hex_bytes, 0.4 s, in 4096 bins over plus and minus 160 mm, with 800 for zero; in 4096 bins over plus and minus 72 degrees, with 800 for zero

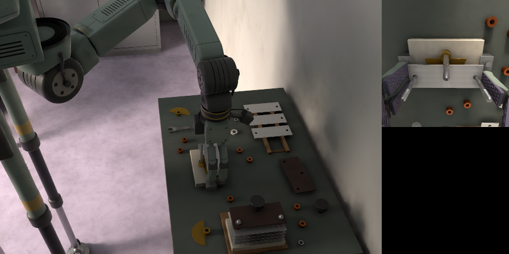R 48 711 643, 0 100 0, -13 0 99, 103. Base. Camera 1528, -1 69 73, 100 1 0

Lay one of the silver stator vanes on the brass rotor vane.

7FF8008428008008002C1800800800
